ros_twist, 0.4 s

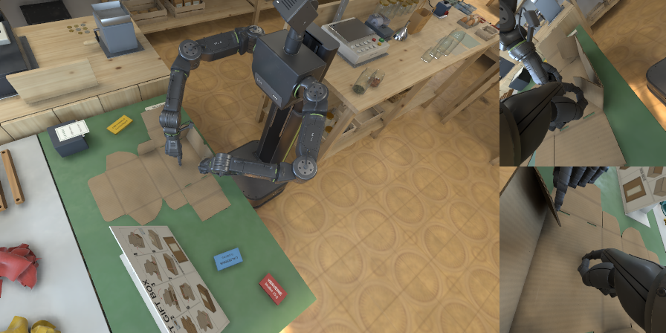R 575 -33 28, -18 -29 -94, 49 80 -34, 0, tips 28 66 79, 25 94 102, 4 34 53, -8 32 49, -18 31 46. L 515 143 53, -2 10 -100, -17 98 10, 0, tips 28 -65 80, 24 -93 101, 4 -34 54, -8 -31 49, -19 -32 46. Base. Camera 842 604 1036, -42 -34 -84, -79 59 16

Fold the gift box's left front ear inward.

right_twist: {linear: {x: 0.000, y: 0.000, z: 0.000}, angular: {x: 0.00, y: 0.00, z: 0.00}}
right_gripper: {position: 0.000}
right_thumb: {thumb_x: 0.000, thumb_y: 0.000, thumb_z: 0.000}
right_index: {index_x: 0.001, index_y: -0.003, index_z: 0.002}
right_middle: {middle_x: 0.000, middle_y: 0.000, middle_z: 0.000}
right_ring: {ring_x: 0.000, ring_y: 0.000, ring_z: 0.000}
right_little: {little_x: 0.000, little_y: 0.000, little_z: 0.000}
left_twist: {linear: {x: -0.026, y: -0.024, z: -0.025}, angular: {x: 0.00, y: 0.00, z: -0.23}}
left_gripper: {position: 0.000}
left_thumb: {thumb_x: 0.000, thumb_y: 0.000, thumb_z: 0.000}
left_index: {index_x: 0.002, index_y: 0.001, index_z: 0.001}
left_middle: {middle_x: 0.000, middle_y: 0.000, middle_z: 0.000}
left_ring: {ring_x: 0.000, ring_y: 0.000, ring_z: 0.000}
left_little: {little_x: 0.000, little_y: 0.000, little_z: 0.000}
cmd_vel: {linear: {x: 0.000, y: 0.000}, angular: {z: 0.000}}
